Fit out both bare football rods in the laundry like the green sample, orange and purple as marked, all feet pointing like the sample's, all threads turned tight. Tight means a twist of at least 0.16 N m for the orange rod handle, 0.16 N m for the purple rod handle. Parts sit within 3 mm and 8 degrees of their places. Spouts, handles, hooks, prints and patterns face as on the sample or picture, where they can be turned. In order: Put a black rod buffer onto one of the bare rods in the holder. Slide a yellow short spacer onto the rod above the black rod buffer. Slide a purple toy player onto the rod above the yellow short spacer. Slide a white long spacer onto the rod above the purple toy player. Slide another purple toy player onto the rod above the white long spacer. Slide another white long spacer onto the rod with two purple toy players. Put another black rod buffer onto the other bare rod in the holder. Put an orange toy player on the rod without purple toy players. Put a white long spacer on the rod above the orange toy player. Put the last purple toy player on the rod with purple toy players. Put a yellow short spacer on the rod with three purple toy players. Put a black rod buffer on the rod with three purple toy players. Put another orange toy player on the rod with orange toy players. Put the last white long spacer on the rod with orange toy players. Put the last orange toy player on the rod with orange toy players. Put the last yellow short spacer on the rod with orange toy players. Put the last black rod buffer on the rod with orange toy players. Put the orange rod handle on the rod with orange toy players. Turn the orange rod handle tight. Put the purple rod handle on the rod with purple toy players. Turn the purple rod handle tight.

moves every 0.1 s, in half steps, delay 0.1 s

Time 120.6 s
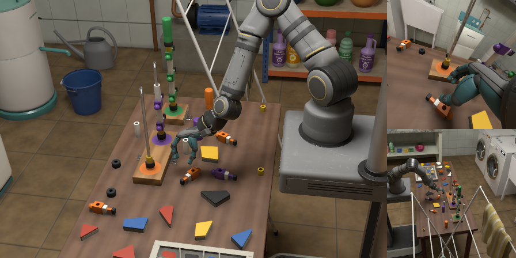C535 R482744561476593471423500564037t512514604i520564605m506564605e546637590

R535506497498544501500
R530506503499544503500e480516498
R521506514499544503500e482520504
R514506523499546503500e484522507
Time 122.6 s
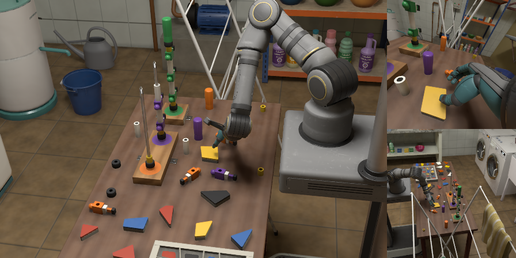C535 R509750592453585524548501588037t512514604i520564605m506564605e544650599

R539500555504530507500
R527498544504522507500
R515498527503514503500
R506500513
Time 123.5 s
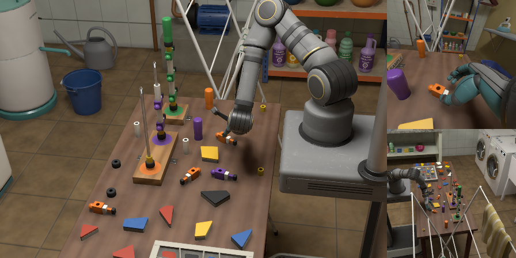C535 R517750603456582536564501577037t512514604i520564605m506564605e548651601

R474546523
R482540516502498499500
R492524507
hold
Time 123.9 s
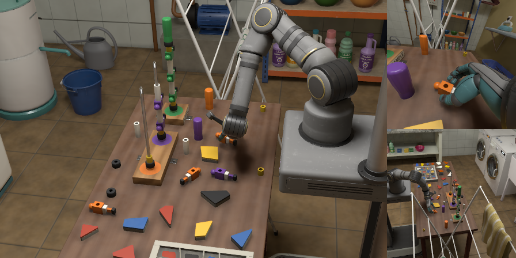C535 R513758606456582536563500577037t512514604i520564605m506564605e545657602

hold
R500500500
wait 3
Rt500505500i500495500m500495500
R500500500500502500500t500510500i500489500m500489500
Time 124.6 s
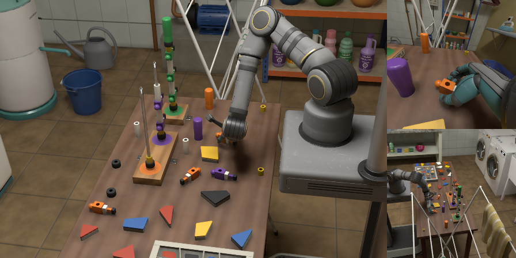C535 R513759606456582537563500577035t513515604i520563605m506563605e545657602

Rt500511500i500488500m500488500
Rt500510500i500489500m500489500
Ri500495500m500495500
Rt501504499i499498499m500498499
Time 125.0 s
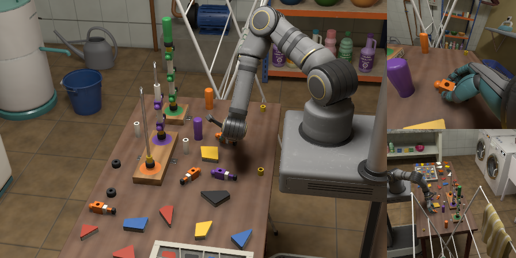C535 R513759606456582537564500577018t512522605i521553606m506553606e545658602

Rt501512496i499496498m499496497
R498496501t502517494i498493497m499493496
R496474499500496500500
R490448495500490500500t501517495i499490497m500491497
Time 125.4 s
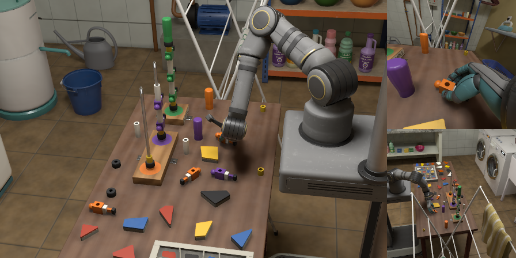C535 R513758606456582537564500577017t513524604i520553605m505553605e545658602

R477422488500478500500
R463410485500466500500i499490497e537416479
R453414479499458498500e540420474
R449424479499454498500e539428472
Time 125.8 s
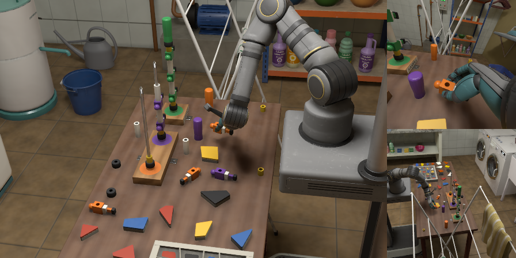C535 R507743603450582528549500587017t512524604i520552605m506553605e551643599

R445432480500454500500
R444436483500454500500
R443436485501454502500
R441434486501454502500
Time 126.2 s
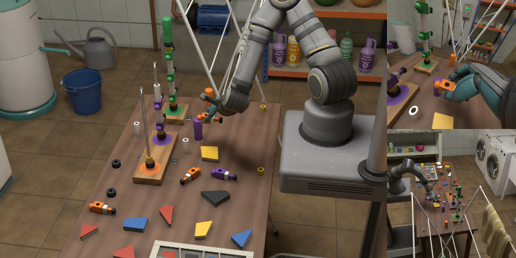C535 R497731599445582513523500597017t512524604i520552605m506553605e557631593

R437428487501452502500
R437424489498454501500e548448455
R441422488500454500500e550452452
R445424486500454500500
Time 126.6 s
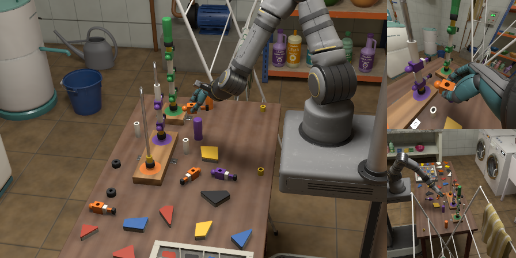C535 R486718597443582497494500600017t512524604i520552605m506553605e565622585

R450426483500452500500
R454428481498452501500t503518494m499491496
R459432478500452500500
R460436475500454500500
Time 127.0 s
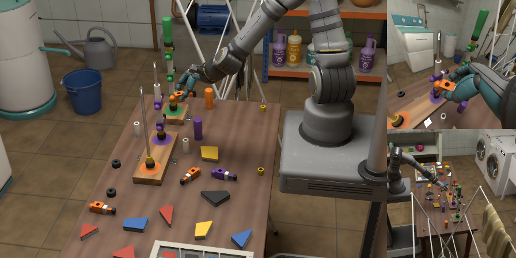C535 R478706592446582480466500594016t513524604i520552605m506553605e571615575

R460438473500454500500
R459442471497454499500
R461444471500454500500
R460444467500454500500
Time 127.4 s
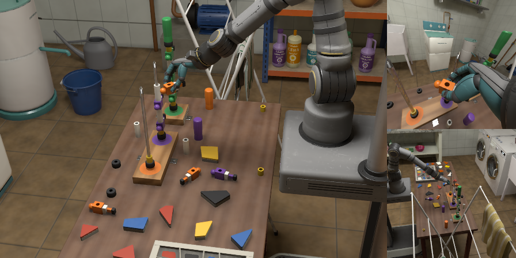C535 R471695587454582466441500580016t513524604i520553605m506553605e571613566

R462446466500454500500
R461448464498454501500
R461450464498454501500
R460452462500454500500
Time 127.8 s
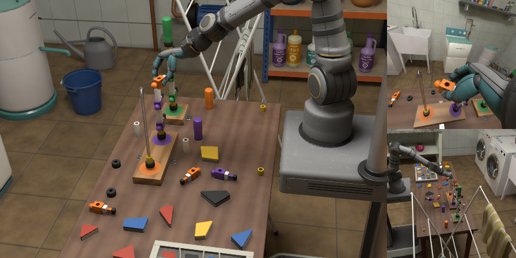C535 R465686580466582455420500560016t513524604i520553605m506553605e569613565

R462454460500454500500
R462456460500454500500
R462460460498454501500
R462464462498458501500
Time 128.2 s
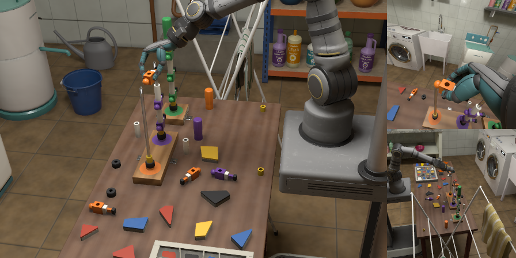C535 R460679573478583448408500539016t513524604i520553605m506553605e566614569

R471470468498466501500
R480478477498476501500
R488488489
R494494496
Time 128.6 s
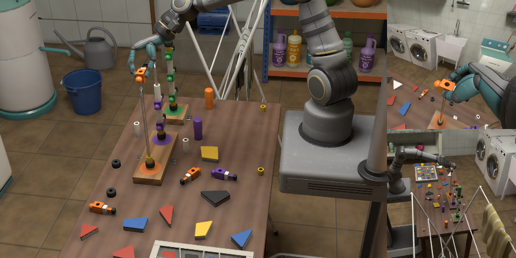C535 R455674567489582444402500519016t513524604i520553605m506553605e560618574

hold
hold
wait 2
R499516504503502501500t501517494
R497530505
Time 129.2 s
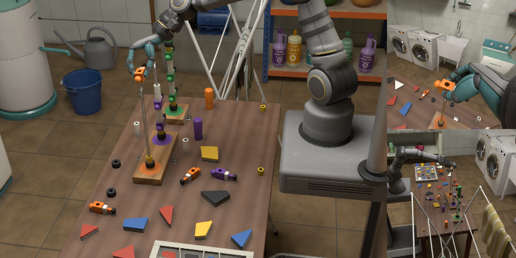C535 R455674567489582444402500519016t513524604i520553605m506553605e560618574

R497538505502504499500
R497534503502502499500
R499532503
R501536502
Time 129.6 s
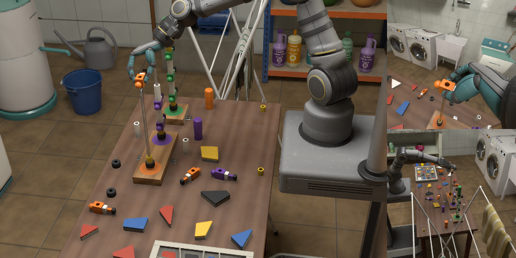C535 R454680568488583445402500521016t512524604i520552605m506553605e559619576

R501556502
R500582500
R498608501
R498624501
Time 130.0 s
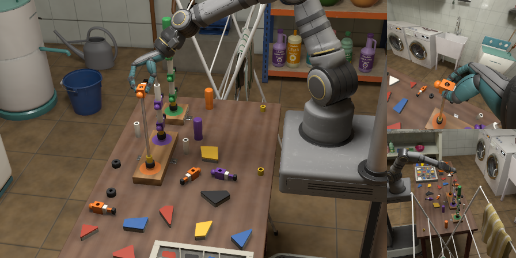C535 R454691568488583445402500520017t512524604i520552605m506553605e556623581

R499630503
R501632502
R501632502
R500632500
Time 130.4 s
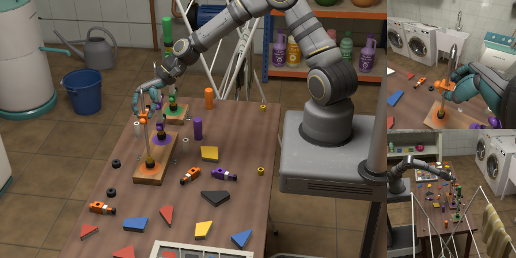C535 R454714568488583445402500520017t512524604i520552605m506553605e550636593

R500622500
R500606500
R500580500
R500554500
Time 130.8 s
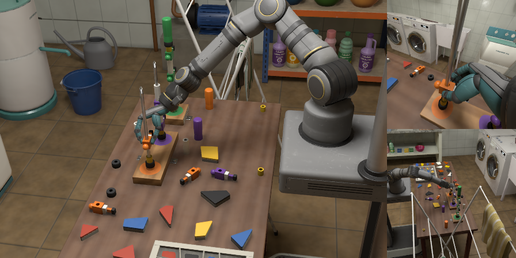C535 R454735568488583445402500520017t512524604i520552605m506553605e546651601

R500528500
hold
hold
hold
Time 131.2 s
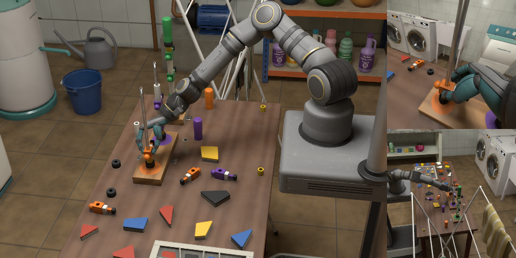C535 R454741568488583445402500521017t512523604i520552605m506553605e546655602

R500500500t501509498i499496499m500495498
R500502500t501500500i500499500m500499500
Rt500499500i500501500m500501500
Rt500499500i500502500m500502500
R501500502t500499500i500503500m500503500
R500498506t500498500i500503500m500503500
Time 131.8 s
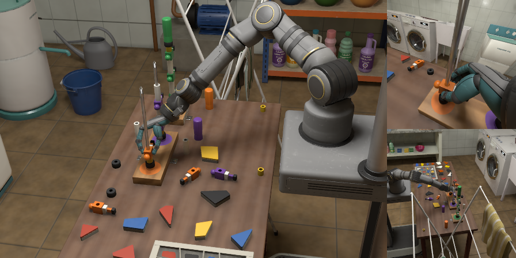C535 R454741568488583445402500521021t513521604i520554605m506554605e546655602

R502494514t500492500i500508500m500508500
R504488520t500494500
R507478527t500496500
R509470533
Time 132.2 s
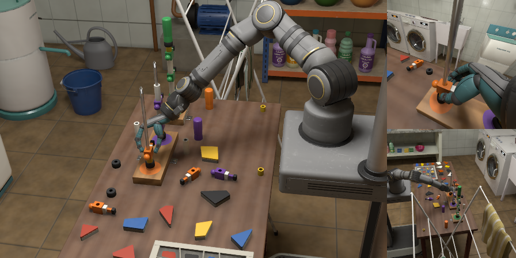C535 R455740570488583445402500521034t513516604i520561606m506562606e547653602

R519466525506504498500
R535470510514506498500m499500500
R553478483523512494500
R567486461531514492500
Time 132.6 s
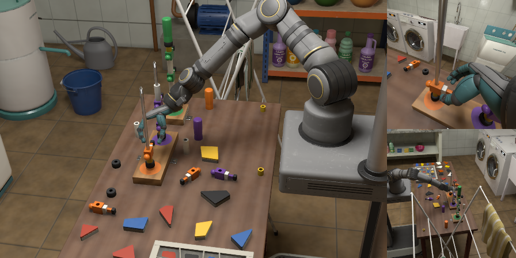C535 R459734574488586450403499523035t513515604i520563606m506563606e552645601

R574494451534518489500
R575500452532520489500
R567508478524522490500e506454460
R556516511515520493500e513480489
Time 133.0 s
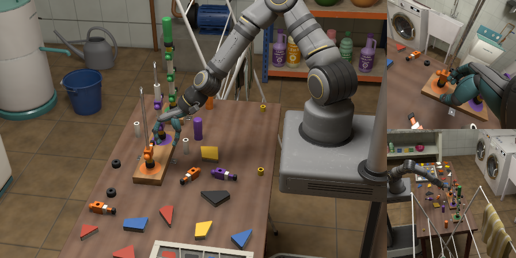C535 R471734567488594469406499534035t513515604i520563606m505563606e554633592

R541526556503520497500e528510527
R531532589494518502500e542532552
R531536608492520502500e552544563
R536538610494520502500
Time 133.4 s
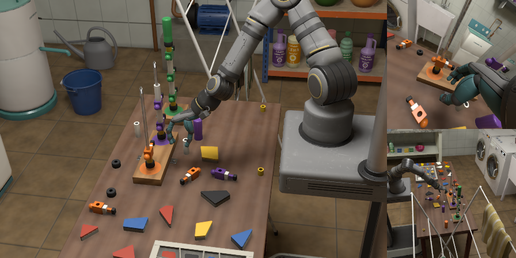C535 R479738577485595472411499545035t513515604i520563606m505563606e560636599

R538540603500518500500
R536540591502514499500
R526534574504508499500
R514526554
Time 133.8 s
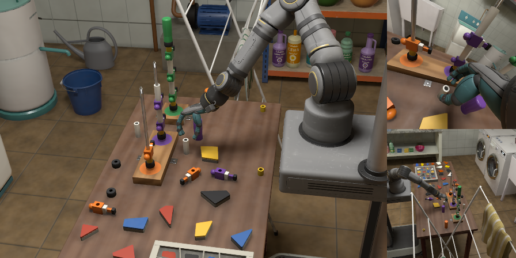C535 R485745595482595473416500554035t513515604i520563606m505563606e567643606

R504514530
R500506513
hold
hold
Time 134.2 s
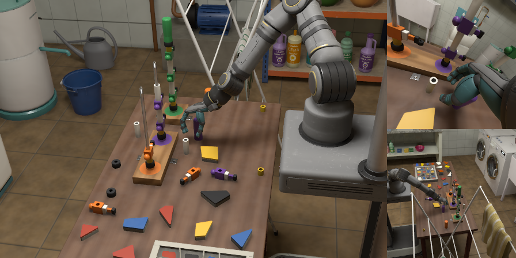C535 R486748600482595474416499555035t513515604i520563606m505563606e568645607

R489512485
R479524469499500498500
R474536460
R478538465
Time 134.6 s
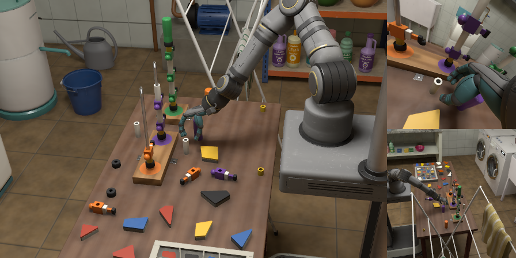C535 R483751596483595474416500555035t513515604i520563606m505563606e564647607

R486534475
R491528486502498499500
R496516493
R499508496
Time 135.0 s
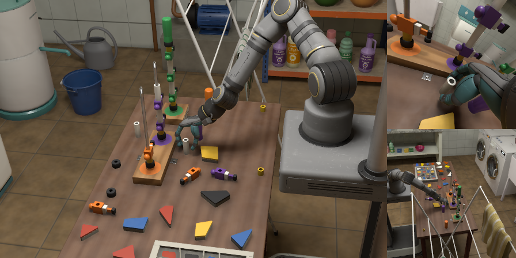C535 R482757593484595474416500554035t513515604i520563606m505563606e560652608

R500502500500500500500
hold
hold
R500498500500502500500t500503500i500497500m500497500
Rt500508500i500491500m500491500
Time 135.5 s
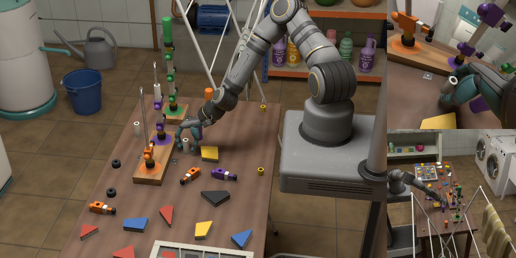C535 R482757593484595474416500554035t513515604i520563606m505563606e560652608

Rt500512500i500487500m500488500
Rt500511500i500488500m500488500
Rt500509500i500493499m500494499
Rt500499500i499498499m500499499
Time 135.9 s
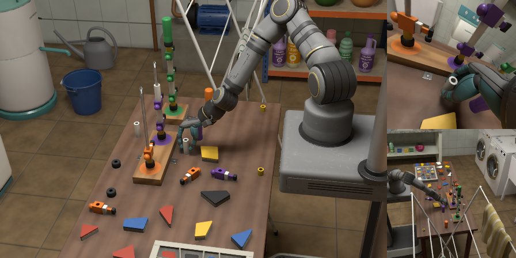C535 R482757593483595475416500555014t513525605i521551606m505551606e560652608

Rt501503499i499497499m500498499
R498498501t501508497i499495498m500496498
R497480499t501511496i499494498
R494456496502498499500m500496498
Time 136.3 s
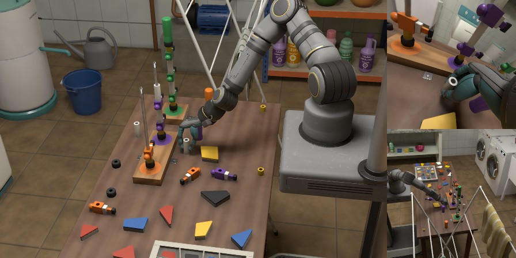C535 R482757593483595475416500555012t513525604i520550605m505550605e560651608

R485426486505496496500t501511497i499493498m500495498e492424456
R473404475508490493500
R462394462514484491500
R458392455516478491500
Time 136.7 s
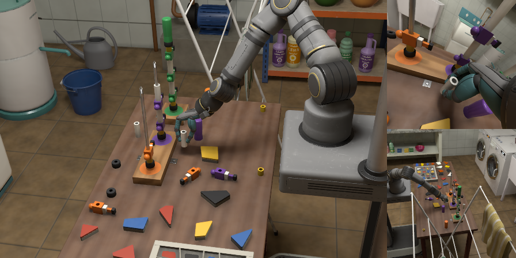C535 R479743590487597477414500552011t513526604i521549605m505550605e557636597

R459390452513474494500
R464388455509472495500
R474382460504472499500
R482376464502472499500
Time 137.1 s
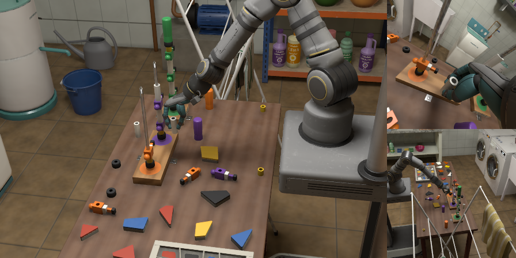C535 R472724582494598483407501538011t513526604i521549605m505550605e554620572

R491374467500472500500
R496376470500472500500
R493380473500470500500
R482382472499468498500
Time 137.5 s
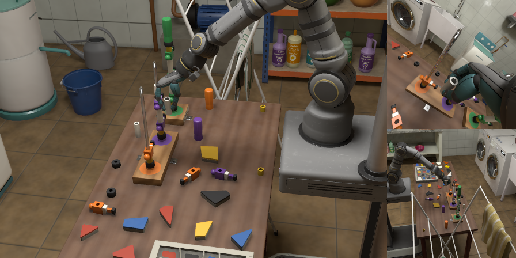C535 R471702576496598483402500521011t513526604i521549605m505550605e562614559

R465388471499464498500
R448394471499462498500
R436406472498462501500
R431422476498464501500
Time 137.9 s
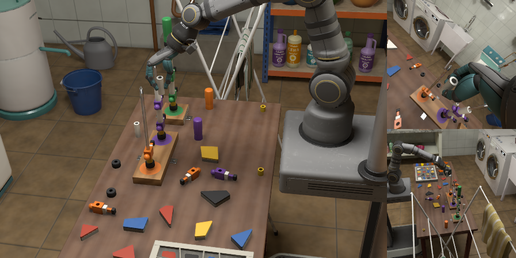C535 R465682571501598483400501499011t513526604i521549605m505550605e561614559

R439442482498470501500
R454462488498478501500
R472480492498488501500
hold
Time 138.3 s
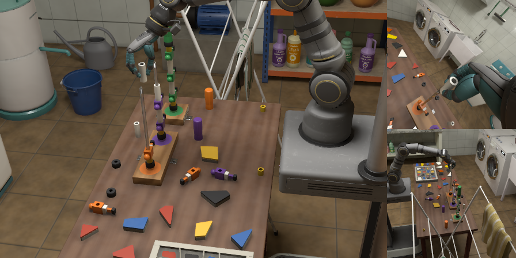C535 R455672567504598482402501482011t513526604i521549605m505550605e553618562

R497496499500498500500
hold
R501500502
hold
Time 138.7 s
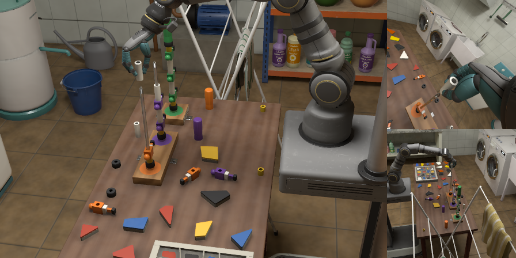C535 R454671567504598482402501480011t513526604i521549605m505550605e552618562

hold
hold
R499512503494500500500
R499524504487500500500
R497532505485500499500
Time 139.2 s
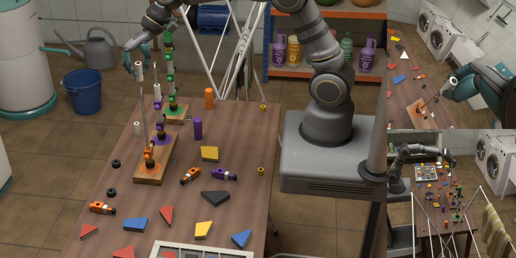C535 R454673567504598479402500480011t513526604i521549605m505550605e551619563

R499530504489500499500
R499530503493500498500
R501530502
R501540502
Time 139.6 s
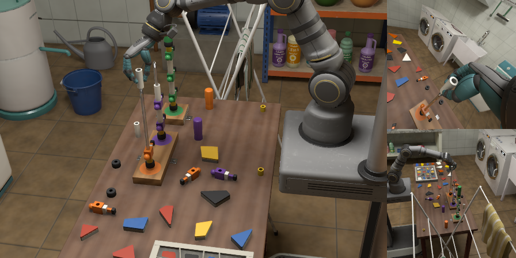C535 R454679567505596474402500480011t513526604i521549605m505550605e550620565

R501556502498500501500
R499584503489500499500
R499608504482500495500t502511497i498493498m500496499
R499624504482500495500
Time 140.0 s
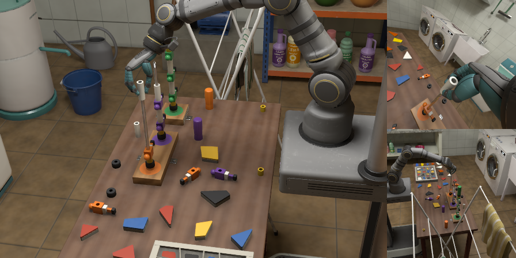C535 R454692567506595469402500480011t513526604i521549605m505550605e546623568

R499628503
R500630500
R500628500
R500616500
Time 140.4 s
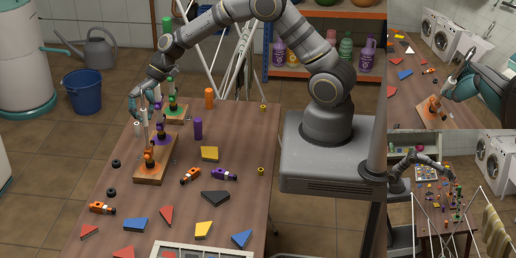C535 R454715567507593464402500480012t513525604i521549606m506550605e539631575

R500602500
R500576500
R500552500
hold
